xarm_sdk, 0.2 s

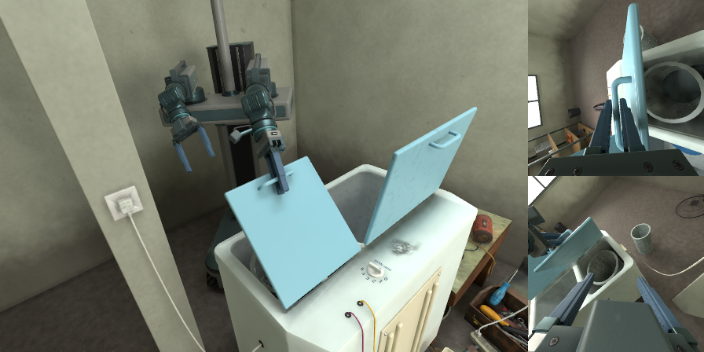R 606 50 1020, 59 45 -67, 11 -86 -49, 80. L 752 310 1009, 64 29 -71, -52 -52 -68, 13. Camera 1334 378 1368, -86 -16 -48, -13 99 -10
right.set_servo_cartesian([606.5, 50.2, 1019.9, -143.6, -34.3, -15.2])
right.set_gripper_position(850)
left.set_servo_cartesian([752.3, 309.9, 1009.2, -136.2, -10.3, -54.9])
left.set_gripper_position(143)

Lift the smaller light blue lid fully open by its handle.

right.set_servo_cartesian([606.6, 50.3, 1019.8, -143.7, -34.2, -15.1])
left.set_servo_cartesian([760.6, 318.5, 998.1, -141.3, -14.6, -56.8])
left.set_gripper_position(140)
